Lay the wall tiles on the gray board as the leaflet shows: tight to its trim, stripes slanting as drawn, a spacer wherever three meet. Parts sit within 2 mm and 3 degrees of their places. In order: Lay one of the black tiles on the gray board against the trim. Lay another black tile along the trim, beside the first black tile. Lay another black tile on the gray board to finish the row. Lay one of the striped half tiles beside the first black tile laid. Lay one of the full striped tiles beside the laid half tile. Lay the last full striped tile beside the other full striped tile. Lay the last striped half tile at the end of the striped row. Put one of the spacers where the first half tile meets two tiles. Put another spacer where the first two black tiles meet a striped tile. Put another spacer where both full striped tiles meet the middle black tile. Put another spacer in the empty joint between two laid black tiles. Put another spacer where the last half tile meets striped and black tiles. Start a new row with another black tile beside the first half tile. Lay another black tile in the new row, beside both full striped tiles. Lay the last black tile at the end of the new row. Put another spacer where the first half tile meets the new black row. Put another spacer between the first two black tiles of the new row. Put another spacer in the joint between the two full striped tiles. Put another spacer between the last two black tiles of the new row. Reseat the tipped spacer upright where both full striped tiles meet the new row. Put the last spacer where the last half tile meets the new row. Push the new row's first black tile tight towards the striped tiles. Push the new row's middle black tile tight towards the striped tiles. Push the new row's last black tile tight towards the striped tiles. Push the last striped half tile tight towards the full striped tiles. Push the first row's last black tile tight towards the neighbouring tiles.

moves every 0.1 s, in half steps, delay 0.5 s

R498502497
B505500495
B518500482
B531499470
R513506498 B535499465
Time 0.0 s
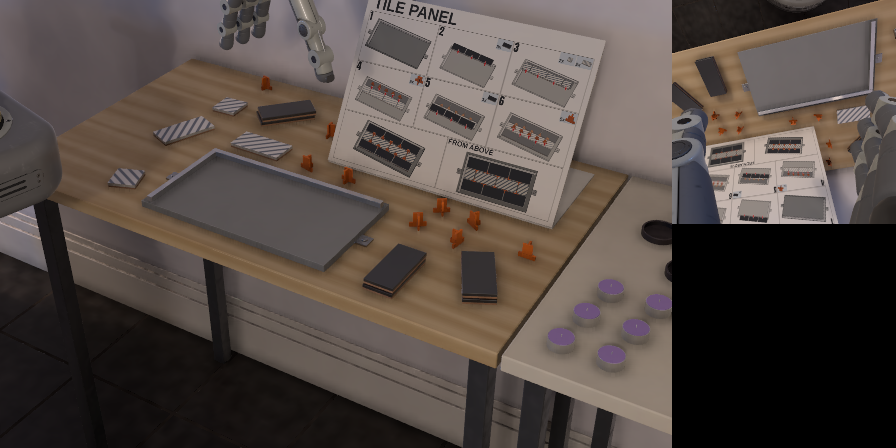C534 R479648585500600500433500574153t500408676i530590678m500590678r470590678e409525533

B528499473
B514500486
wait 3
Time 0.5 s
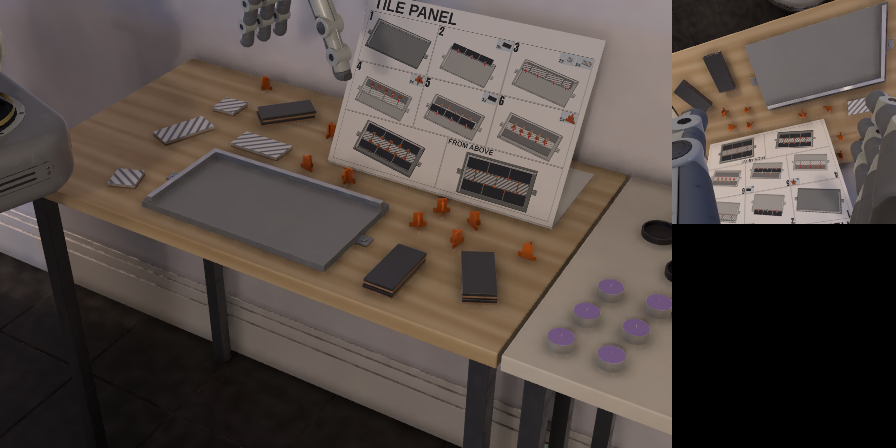C534 R489647585501600499438501578153t500408676i530590678m500590678r470590678e417525536

R496500508
hold
hold
hold
hold
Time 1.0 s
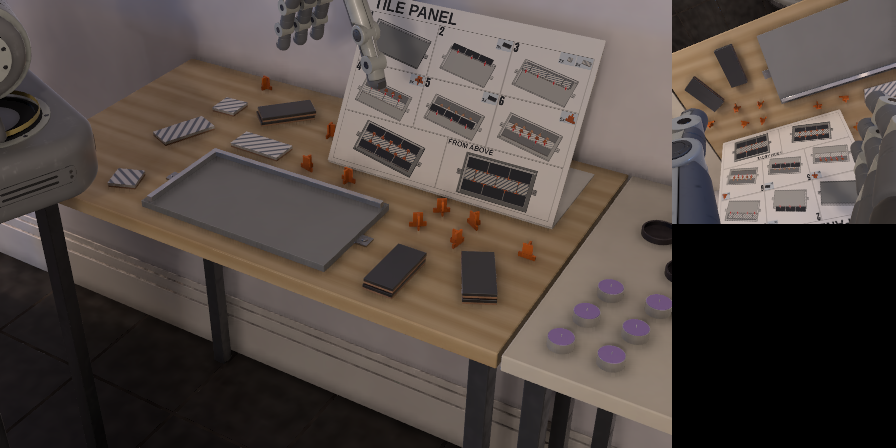C534 R498648583500600500441500581153t500408676i530590678m500590678r470590678e427526540

hold
R500500497
R498506504e500508500
R500520503e500520500
R502534499e500534500
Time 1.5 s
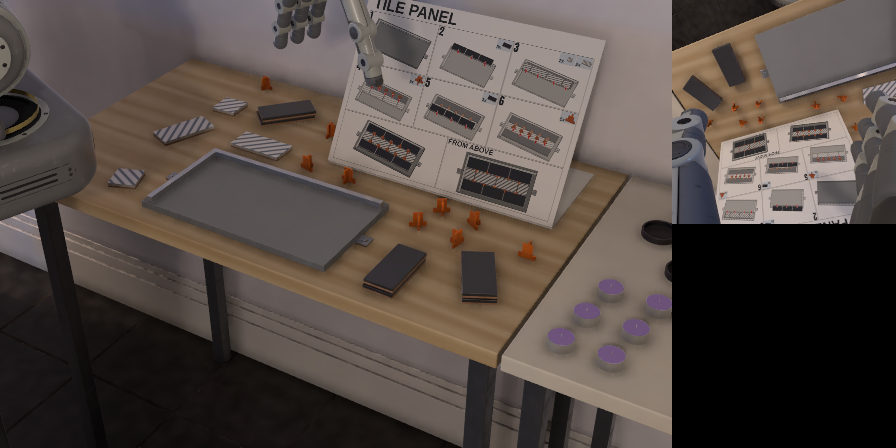C534 R498648584500600500441500580153t500408676i530590678m500590678r470590678e426526541

R500546497e501542502
R498552501e504544502
R498548501e503542500
R502540499e500540500
R502538499e500540500
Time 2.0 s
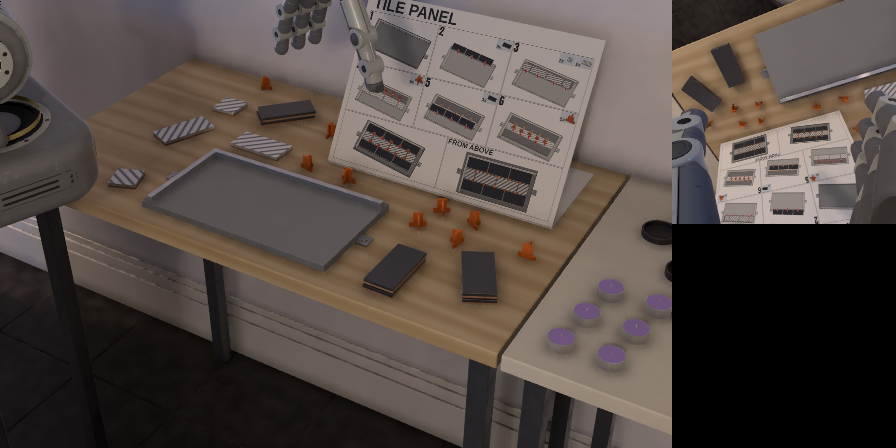C534 R498651583500600500441500581153t500408676i530590678m500590678r470590678e426528541

R500540500e500540500
R500538500e499540498
R500538500e497540500
R500534500e497540500
R500526500e495536496
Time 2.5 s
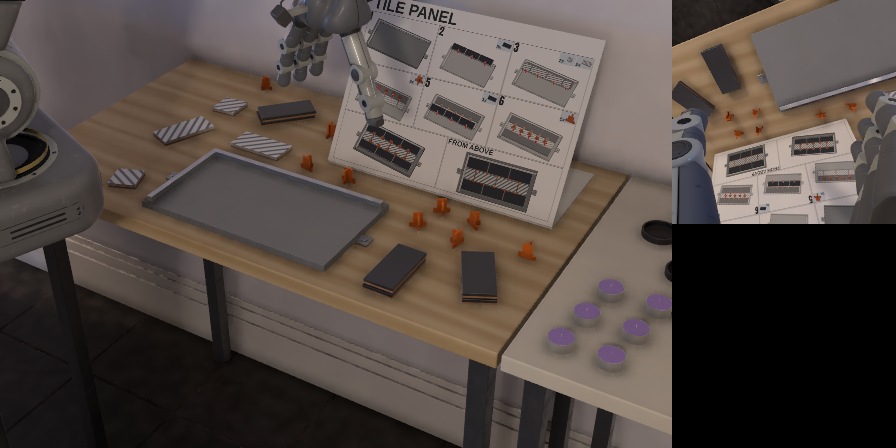C534 R498664583500600500441500581153t500408676i530590678m500590678r470590678e427540541

hold
hold
hold
hold
hold
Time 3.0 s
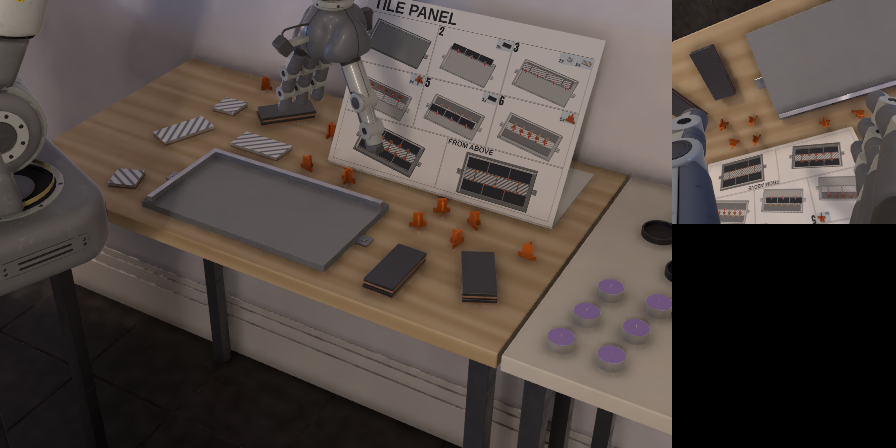C534 R498675583500600500441500581153t500408676i530590678m500590678r470590678e427551541

R499502498500504500500t500503500i500497500m500497500r500497500
R500502497500508500500t500511500i500489500m500489500r500489500
R505500494500518500500t500511500i500488500m500488500r500488500
R509500489500530500500t500510499i500489499m500489499r500489499
R510500486500538500500t500508499i500490499m500490499r500490499
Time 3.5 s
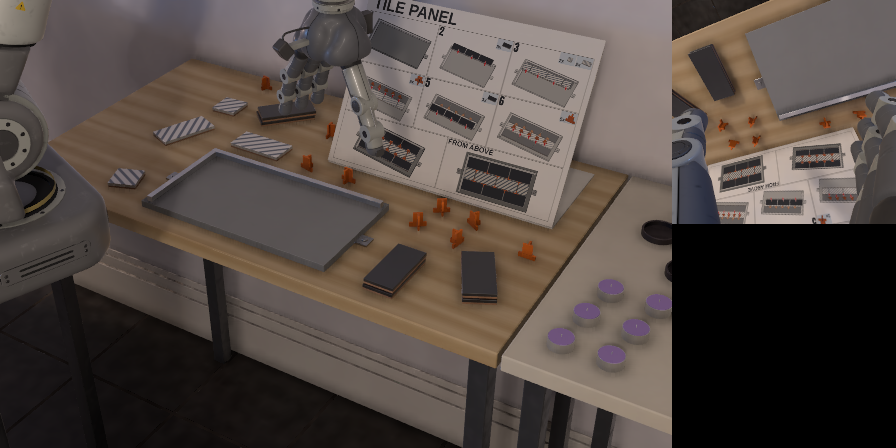C534 R498675583500600500441500581153t500408676i530590678m500590678r470590678e426553540

R510500483500542500500t500507500i500489500m500489500r500489500
R511500485500544500500t500506500i500488500m500488500r500488500
R513500484500542500500t500507500i500488500m500488500r500488500
R510500483500542500500t500508499i500488500m500488500r500488500
R510500483500542500500t500509499i500488500m500488500r500488500
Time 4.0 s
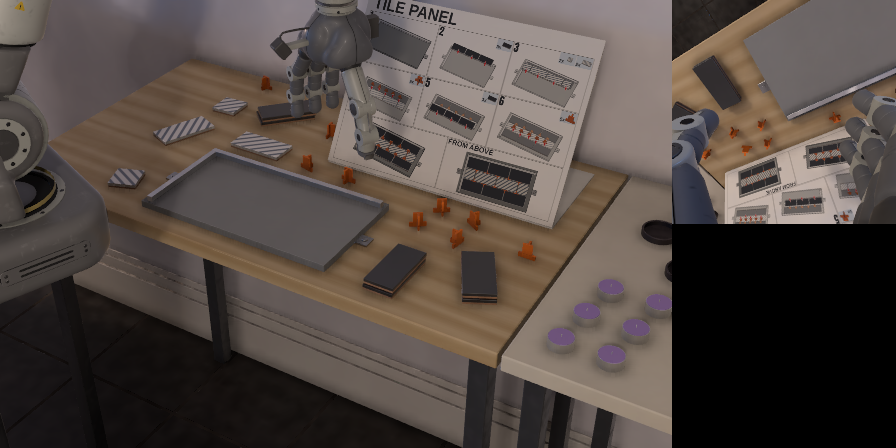C534 R500676581500600500456500590132t500420676i530575678m500575678r470575678e427553541

R512500482500542500500t500509499i500488500m500488500r500488500
R512500482500542500500t500510500i500488500m500488500r500488500
R511500485500542500500t500511500i500488500m500488500r500488500
R513500484500542500500t500511500i500488500m500488500r500488500
R513500484500542500500t500511500i500488500m500488500r500488500
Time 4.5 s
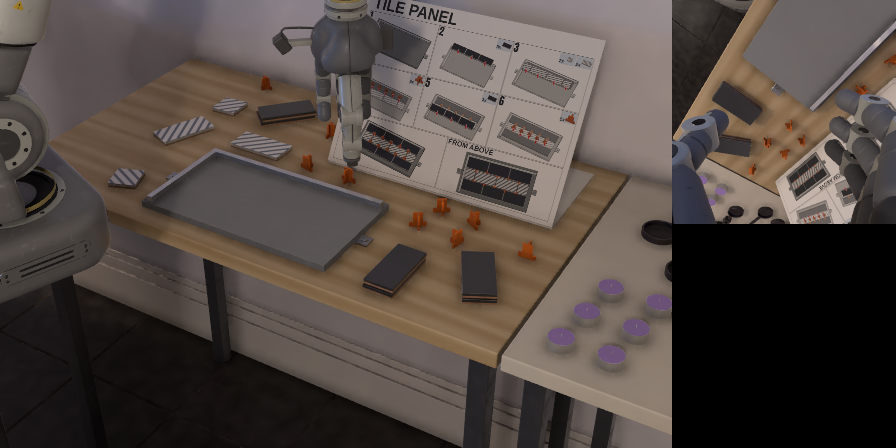C534 R503676577500600500497500600103t500431676i530557678m500557678r470557678e427554541

R512500482500542500500t500512500i500488500m500488500r500488500
R511500485500542500500t500512500i500495500m500495500r500495500
R511500485500542500500t500512500i500495500m500495500r500495500
R513500484500542500500t500512500i500497500m500497500r500497500
R512500482500542500500t500512500
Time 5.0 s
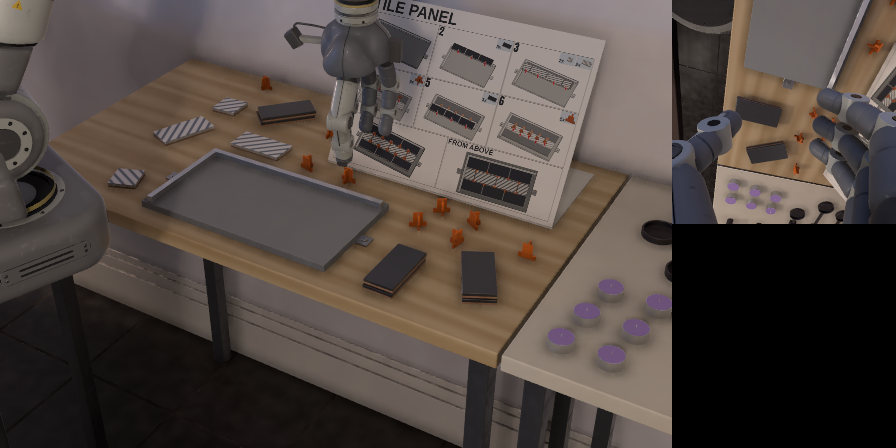C534 R506676572500600500538500593071t500445676i530539678m500539678r470539678e428554541

R510500483500542500500t500503500i500498500m500498500r500498500
R512500482499542498500t500511497i500493498m500493498r500493498
R513502484500542500500t500502500i500499500m500499500r500499500
R511504485500542500500t500510498i500496499m500496499r500496499
R512518482500542500500t500500501i500503501m500503501r500503501
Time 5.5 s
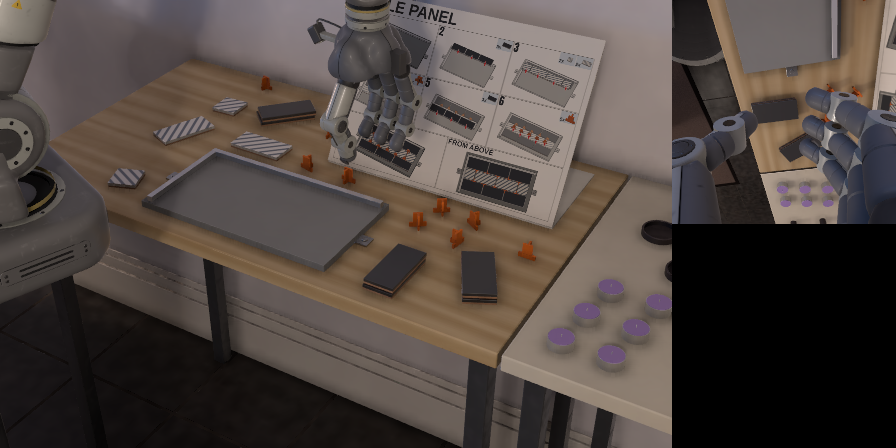C534 R510675567500600500572500569045t500462676i530529678m500529678r470529678e429555542

R512532482500542500500
R513546484500542500500
R511554485500542500500
R510558483499542498500
R512560482499542498500
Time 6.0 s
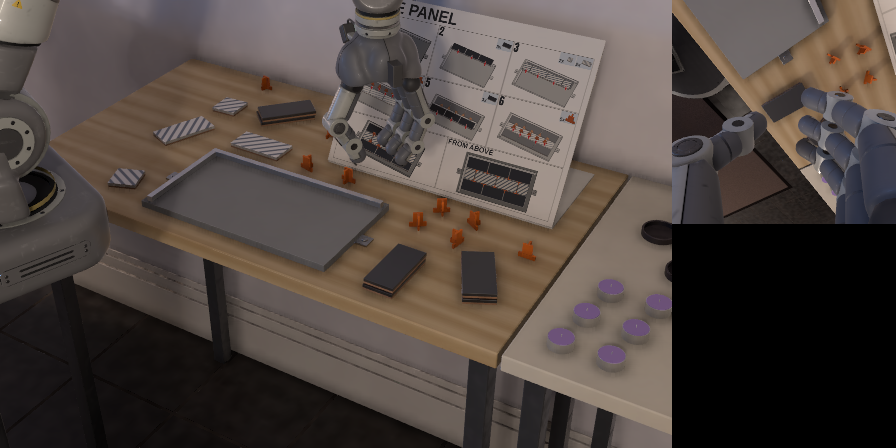C534 R513676563500600500594500534031t500472675i530525677m500525677r470525677e430556543

R510560483500542500500
R512558482500542500500
R512558482500542497500
R511558485500540497500
R508556487499534498500
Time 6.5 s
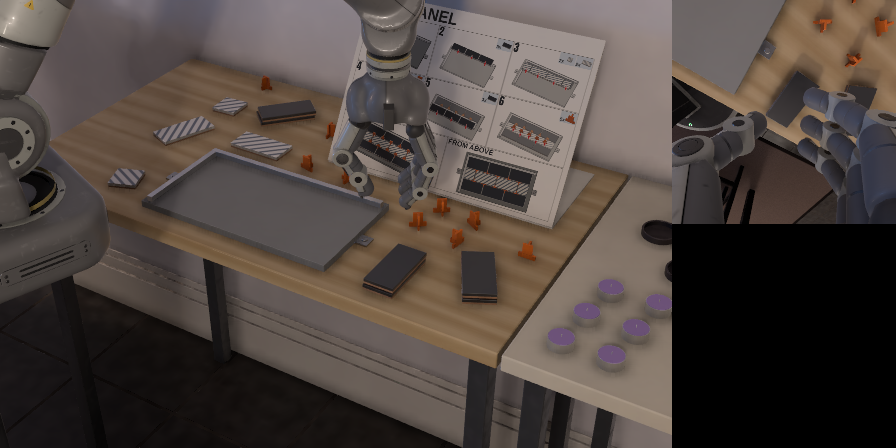C534 R516691558500600500600500493035t500470676i530528678m500528678r470528678e438560548

R506550491500526500500
R502534496502514499500
R500518497500506497500
R500506500
R498502501
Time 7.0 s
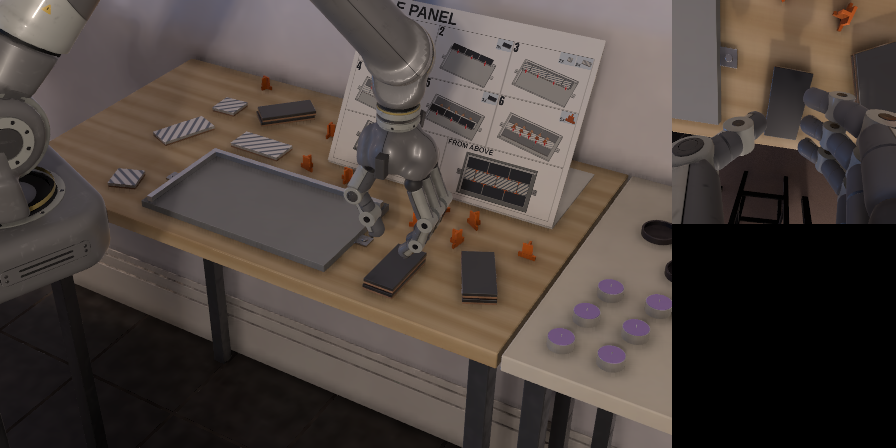C534 R519707553499600500589500454035t500470676i530528678m500528678r470528678e448569554

hold
hold
R500502497
R501504494
R501504494500498500500
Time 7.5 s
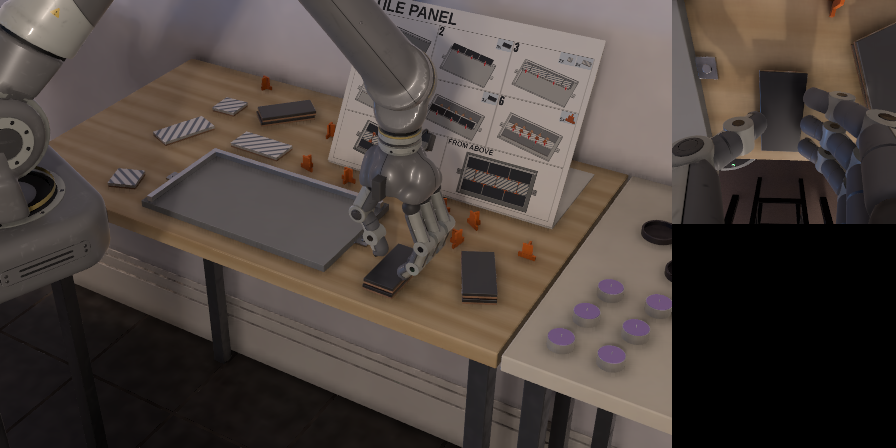C534 R520714553500600500584500446035t500470676i530528678m500528678r470528678e452573556

R499504496
R499506496
R500508497
R500508500
R500506500
R500506500
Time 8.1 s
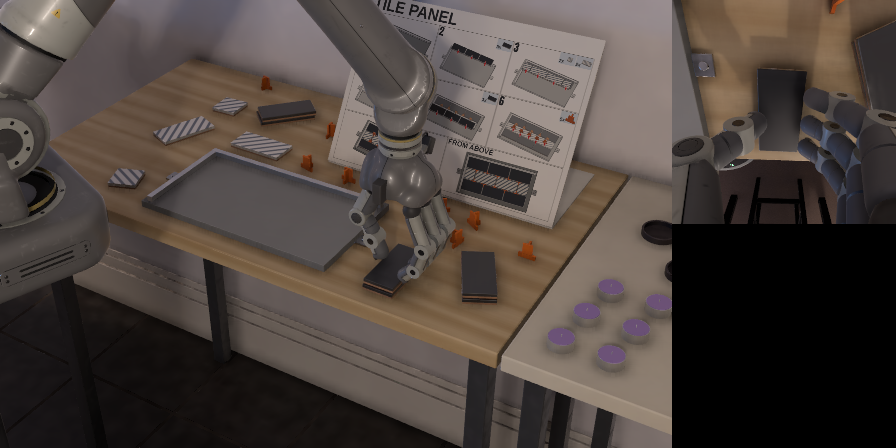C534 R520715552500600500585500447035t500470676i530528678m500528678r470528678e453573555

R500506500
Rt500499501
hold
Rt500502501i500496500m500496500r500496500
Rt500509501i500495500m500495500r500495500
R500508500t500504501i500495500m500495500r500495500
R502508499t500505500i500495500m500495500r500495500
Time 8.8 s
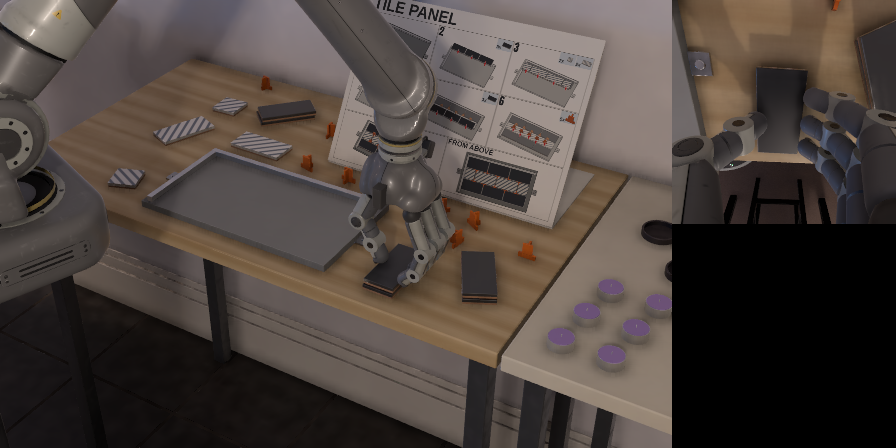C534 R520716551500600500585500447034t500470675i530528678m500528678r470528678e454574555

R502508499t500506500i500495500m500495500r500495500
Rt500503499i500499500m500499500r500499500
Rt500507498i500498499m500498499r500498499
Rt500510496i500496498m500496498r500497498
Rt500511496r500496498
R500500500
